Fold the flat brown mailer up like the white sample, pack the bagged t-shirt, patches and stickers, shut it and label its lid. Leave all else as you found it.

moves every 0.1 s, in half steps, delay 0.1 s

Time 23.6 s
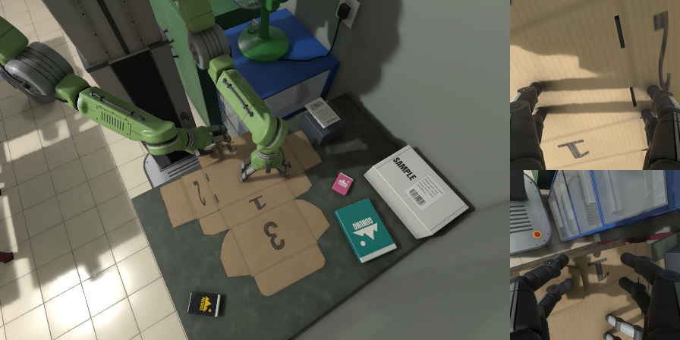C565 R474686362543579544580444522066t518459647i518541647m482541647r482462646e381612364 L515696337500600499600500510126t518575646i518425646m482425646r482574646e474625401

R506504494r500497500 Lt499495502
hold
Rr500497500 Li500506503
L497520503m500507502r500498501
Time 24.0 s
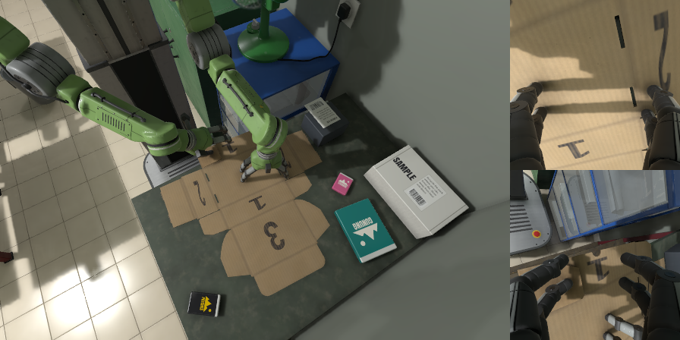C565 R475687361543579544580444522066t518459647i518541647m482541647r482460646e382612364 L515696337500600499600500510126t518575646i518425646m482425646r482574646e474625401

Rr500497500 Li500507503
R496494493499500504500t500504500i500496500m500496500r500504500
R484476484496498510500t500510500i500490500m500490500r500510501 Lm500506503
R475466472493496516500t500512500i500488500m500488500r500512501 Lm500506503
R469472460490494521500t500512500i500488500m500488500r500512500
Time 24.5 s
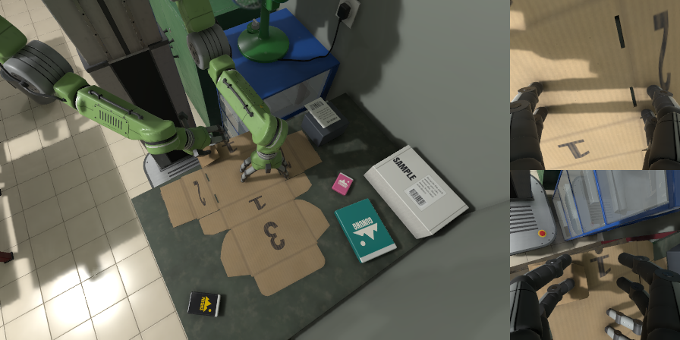C565 R472683359539582542582449524054t518465647i518536647m482536647r482465647e381611364 L515696337500600499600500510126t518575646i518425646m482426646r482574647e474625401

R466484455490494524500t500504499i500495499m500495499r500505499 Lt499494503i500507503
R462498453490494524500t500515496i500479494m500479494r500521494
R462510456489494523500t500526490i500464485m500464485r500535485
R466516463490494521500t500527489i500463483m500463483r500537483 Lt499494502i500508503
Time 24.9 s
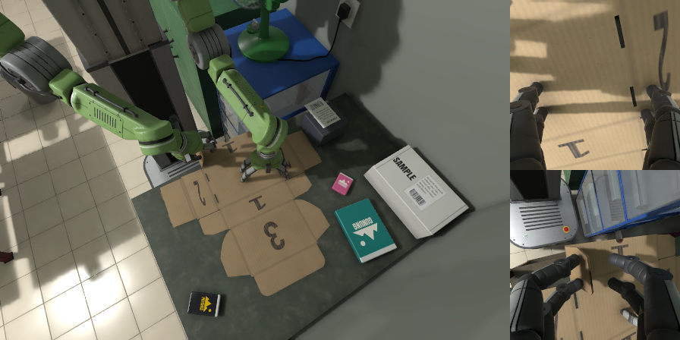C565 R463681350523590537588465531025t518479645i518520644m482520644r482481644e383608363 L515696337500600499600500510126t518574647i518425647m482426647r482574647e474625401

R476516473493494518500t500491503i500511504m500511504r500488504
R487514484t500482507i500521508m500521508r500481507 Li500508502
Rt500479507i500525509m500525508r500477507 Lt499494501m500506502
Rt500492502i500512503m500512503r500489503 Lr500497501
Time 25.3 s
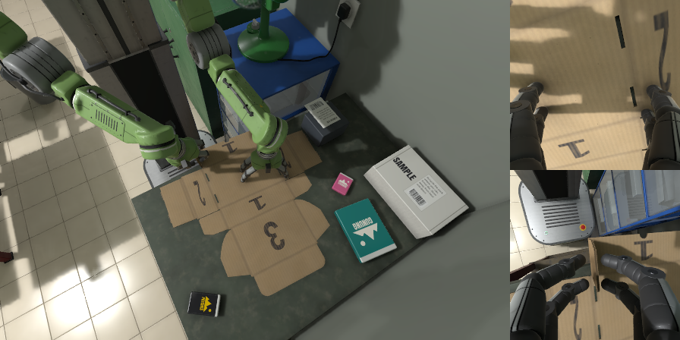C565 R458684345513593534590475534026t518478646i518520645m482520646r482479646e385607361 L515696337500600499600500510126t518574647i518426646m482426647r482574647e474625401

Rt501500500i500501500m500501500r500499500
Rt500518500i500487500 Lt499494502i500508503
Rt500529491i500481494
Rt500531486i500481494
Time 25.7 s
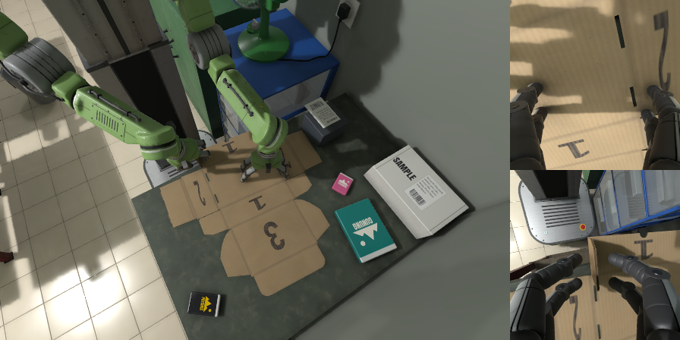C565 R458684345513593534590475535024t519482647i518522647m482526647r482474647e386607361 L515696337500600499600500510126t518574646i518426646m482426646r482574647e474625401

Rt500528483i500481492
Rt500525483i500482491
Rt500524484i500482491 Lt499494503
Rt500523483 Li500509504
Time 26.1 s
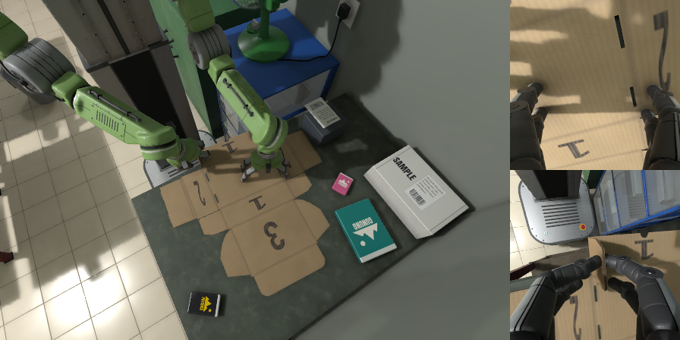C565 R458684345513593534590475535000t519504639i518515644m482525647r482475647e385607361 L515696337500600499600500510126t518574646i518425646m482426646r482574647e474625401

Rt499524481
Rt499524479
Rt500524478 Lt499494502m500507502
hold
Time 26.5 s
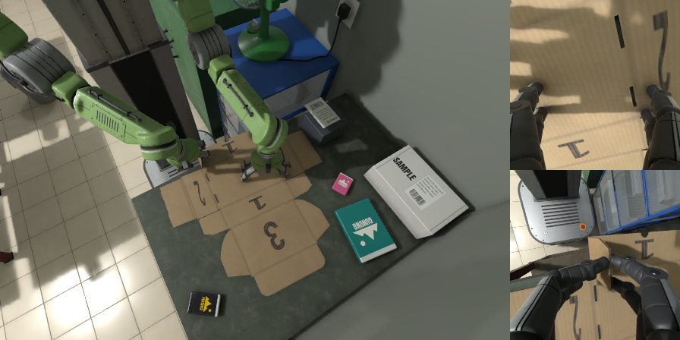C565 R458684345513593534590475534000t518512635i518521646m482525647r482475647e385607361 L515696337500600500600500510126t518574647i518426647m482426646r482574647e474625401

hold
Lm500507503
Rt500497498
R504496496497498500500t500490502 Li500509503
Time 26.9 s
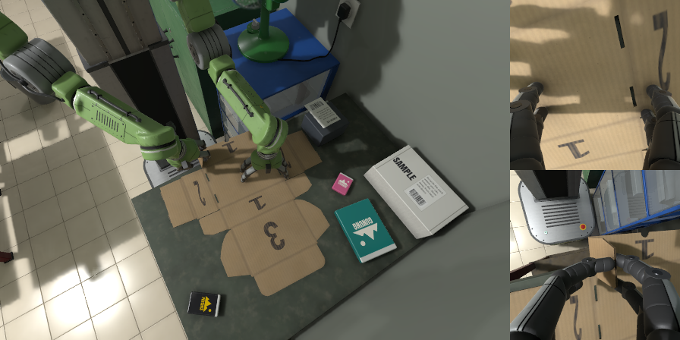C565 R458684345513593534591475534000t518516632i518526647m482527647r482475647e385607361 L515696337500600500600500510126t519574647i518426647m482426646r482574647e474625401

R511488486490498496500t500486504
R514484475484500493500t500487502
R518484468480500491500t500497498
R520488463479500490500t500506495i500484492
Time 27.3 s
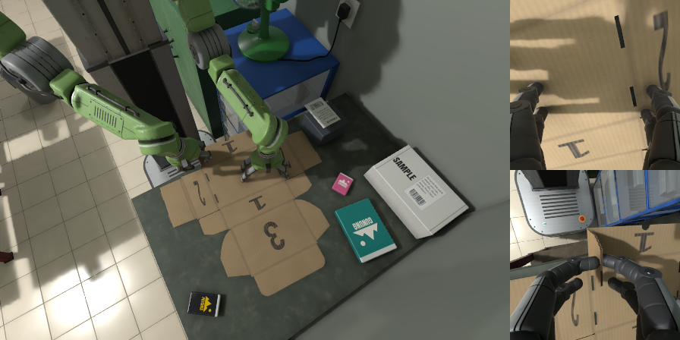C565 R460681342516595526589475537000t518497637i518511643m482525647r482475647e385607362 L515696337500600499600500510126t518574647i518426647m482426647r482574647e474625401

R520492460479500490500 Li500509503
R521496459480500491500
R521504459480500491500 Lm500506502
R520510460480500491500
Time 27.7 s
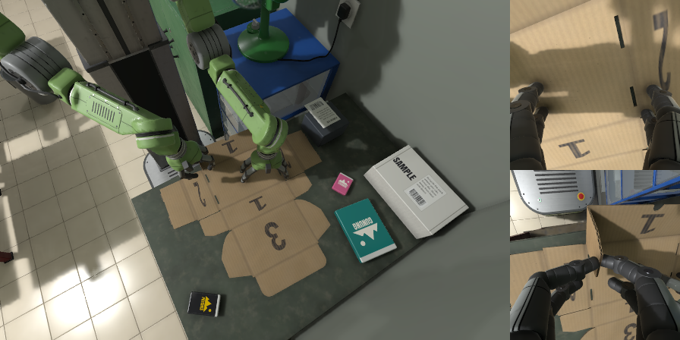C565 R464680334523597512588474541000t519499635i518511643m482525647r482475647e383608363 L515696336500600499599500510126t519574647i518426647m482426647r482574647e474625401

R518516462479500490500
R517522466479500490500
R513526473480502491500
R509528477483502491500
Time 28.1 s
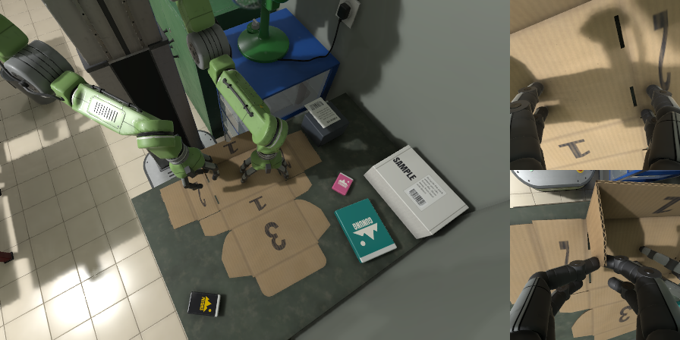C565 R468683326530595498586474545000t518500634i518511643m482525647r482475647e383610363 L515696336500600499599500510126t519574647i518426647m482426647r482574647e474625401

R506530483486500494500
R504528487487500496500 Li500510503
hold
hold
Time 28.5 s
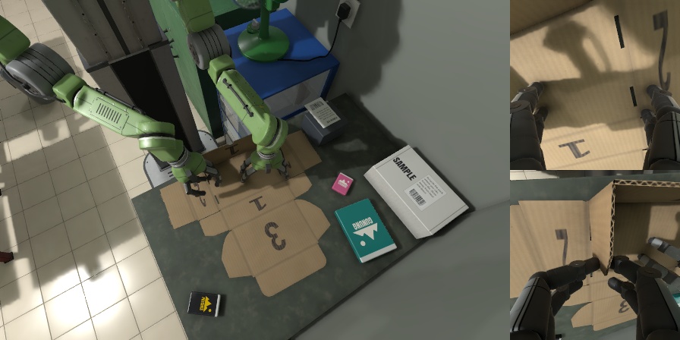C565 R469687322534593489585474547000t518500634i518512643m482525647r482475647e381613364 L515696336500600499599500510126t519574647i518426646m482426647r482574647e474625401

Lt498493501
hold
L497510506t499493501i500509502m500506501r500495501
L497480506t500493501i500507501m500506500r500494500
L496444504
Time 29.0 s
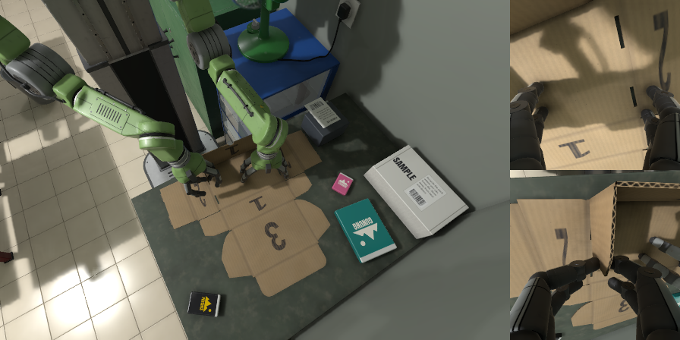C565 R470687322535593488585474547000t518500634i518512643m482525647r482475647e381613364 L515696336500600499599500510126t517573646i518427647m482427647r482574646e474625401

L494418503500506500500t501497499i500503499m500503499r500496499
L486418511500516500500i500503499m500504499r500496499
L473438524500536500500t500498500i500503499m500504500r500495500
L463458531500556500500t500497500i500504500m500505500r500495500
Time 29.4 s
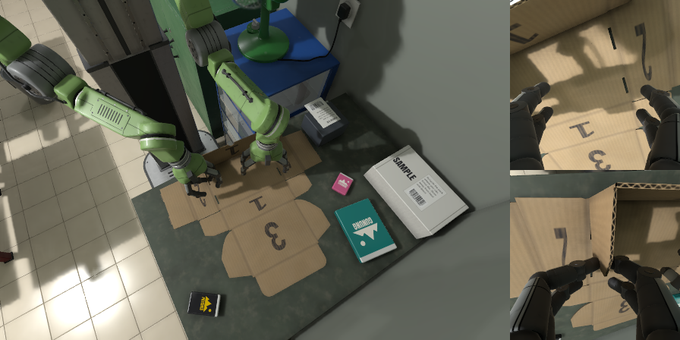C565 R470687322534593489585474547000t518500634i518512643m482525647r482475647e381613364 L514682338500600499600500504115t518566646i518435647m482434647r482566646e472623403

L459474532500564500500t500496500i500505500m500505500r500494500
L459484532501562501500i500505500m500505500r500494500
L457490534501562501500t500497500i500505500m500505500r500494500
L459490535500562500500t500497500i500505500m500505500r500494500
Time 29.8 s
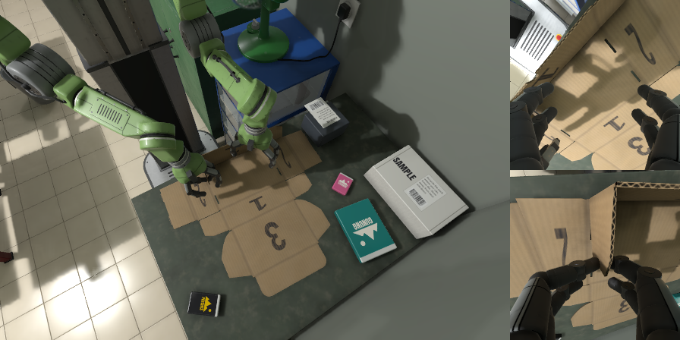C565 R470687322535593489585474547000t518500634i518512643m482525647r482475647e381613364 L505675344500600499592500462106t518562646i518440647m482440646r482560646e467623411

L457490534500562500500t500497500i500505500m500505500r500494500
L459492532501562501500t500496500i500505500m500505500r500494500
L463500531501558501500t500496500i500505500m500505500r500494500
L467514527500550500500t500496500i500505500m500505500r500494500
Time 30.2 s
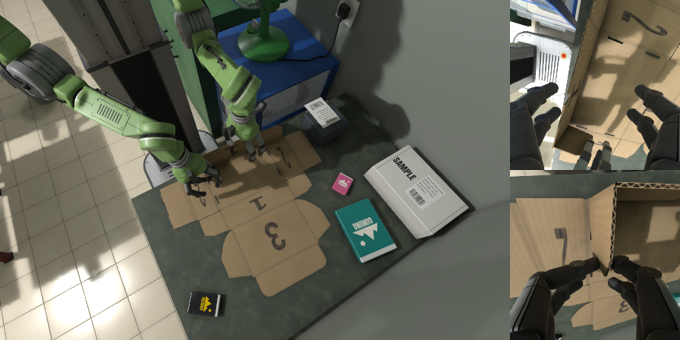C565 R470687322535593488585474547000t518500634i518512643m482525647r482475647e381613364 L496673352500600499565500424097t518558646i518445647m482446646r482553646e462623420

L480536517500530500500t500496500i500505500m500505500r500494500
L490552507500512500500t500496500i500505500m500505500r500494500
L497558503500504500500t500495500i500505500m500505500r500494500
L500558500t500495500i500505500m500505500r500495500
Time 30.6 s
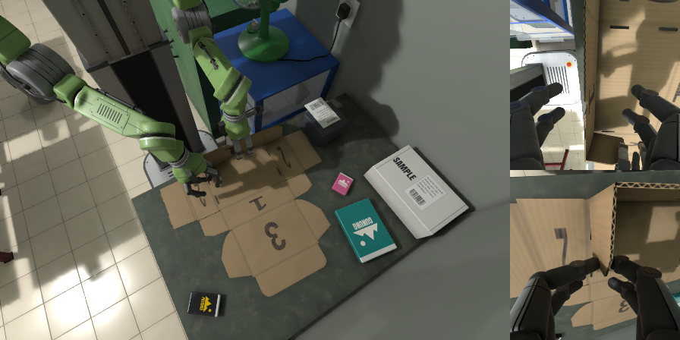C565 R470687322535593488585474547000t518500634i518512643m482525647r482475647e381613364 L492680355500600500544500410086t518553646i518451646m482451646r482546646e460624425

L500558500t500495500i500505500m500505500r500495500
L499550501t500496500i500505500m500505500r500495500
L499528501t500496500i500505500m500505500r500495500
Lt500496500i500505500m500505500r500495500
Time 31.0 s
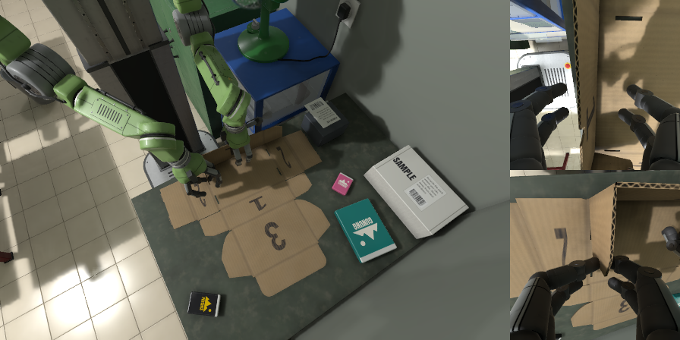C565 R470687322535593488585474547000t518500634i518512643m482525647r482475647e381613364 L492692355499600500543500410075t518547646i518457646m482457646r482540646e460626425

Lt500495500i500505500m500505500r500495500
Lt500495500i500505500m500505500r500495500
Lt500495500i500505500m500505500r500495500
Lt500495500i500505500m500505500r500495500
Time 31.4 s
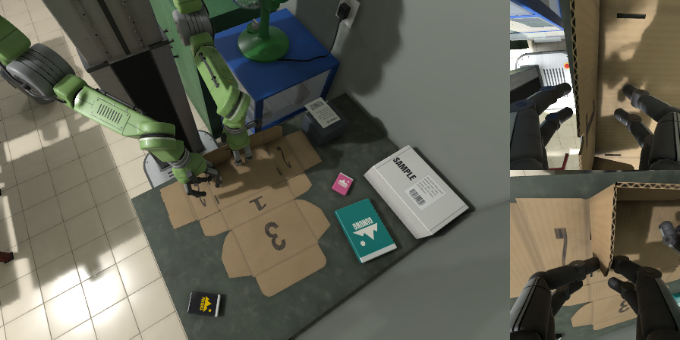C565 R470687322535593488585474547000t518500634i518512643m482525647r482475647e381613364 L492693355500600500543500410064t518542646i518462646m482462646r482535646e460626425

Lt500495500i500505500m500505500r500495500
Lt500495500i500505500m500505500r500495500
Lt500495500i500505500m500505500r500495500
Lt500495500i500505500m500505500r500495500
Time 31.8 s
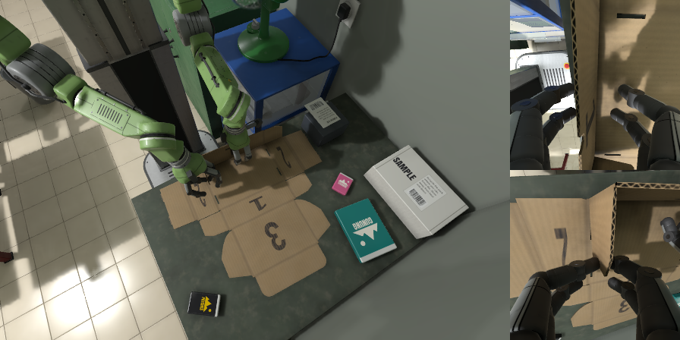C565 R470687322535593488585474547000t518500634i518512643m482525647r482475647e381613364 L492693355500600500544500410053t518536646i518468647m482468646r482529646e460626425

Lt500495500i500505500m500505500r500496500
Lt500495500i500505500m500505500r500496500
Lt500495500i500505500m500505500r500496500
Lt500495500i500505500m500505500r500496500
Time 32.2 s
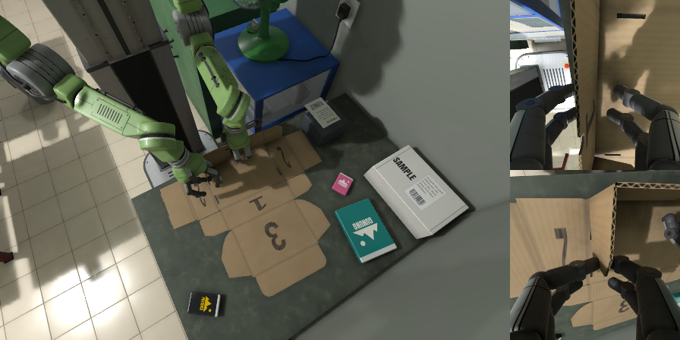C565 R470687322535593488585474547000t518500634i518512643m482525647r482475647e381613364 L492693355500600500544500410041t518530646i518473647m482473646r482524646e460626425

Lt500496500i500505500m500505500r500496500
Lt500496500i500505500m500505500r500496500
L501500501t500496500i500505500m500505500r500496500
Lt500496500i500505500m500505500r500496500
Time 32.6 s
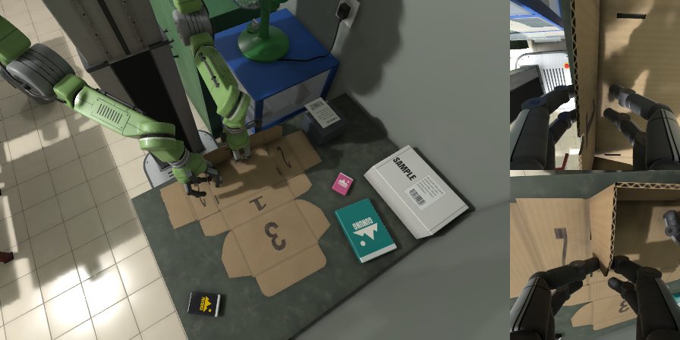C565 R470687322535593488585474547000t518500634i518512643m482525647r482475647e381613364 L492693355500600500544500410030t518525646i518479647m482479646r482520646e460626425

L500500500t500496500i500505500m500505500r500496500
Lt500496500i500505500m500505500r500496500
Lt500496500i500505500m500505500r500496500
Lt500496500i500505500m500505500r500496500
